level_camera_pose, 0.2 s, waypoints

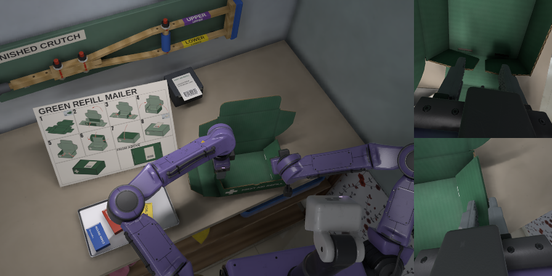R 347 1230 667, 10 80 59, 97 -22 14, 20. L 128 1227 627, 7 100 7, 16 6 -99, 55. Base. Camera 2110, 6 85 52, 100 -7 0
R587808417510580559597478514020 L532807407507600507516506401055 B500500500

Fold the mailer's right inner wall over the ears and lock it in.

R589814419498584554599493514000 L532809408506600506515505401056
